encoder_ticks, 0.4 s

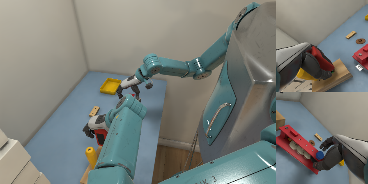R joints 23 23 -34 112 10 -82 35, 472 -149 117, 0 0 -100, 100 8 0, 55, tips 15 12 124, 24 81 125, 7 82 125. L joints 73 36 -94 114 26 -77 94, 480 111 155, 7 -6 -100, -99 -8 -6, 61, tips 15 -9 124, 24 -85 125, 6 -85 125. Torso joints 371. Base. Camera 254 418 657, 22 -74 -63, -96 -29 0
2315,2309,1657,3321,2162,1112,2447,55,15,12,124,24,81,125,7,82,125,2878,2461,974,3346,2339,1169,3115,61,15,-9,124,24,-85,125,6,-85,125,371,0,0,2048

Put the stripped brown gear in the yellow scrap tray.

2362,2296,1669,3347,2187,1040,2438,55,15,11,124,24,82,125,7,83,125,2933,2483,1019,3408,2418,1111,3089,61,15,-9,124,24,-85,125,6,-86,125,372,0,0,2048
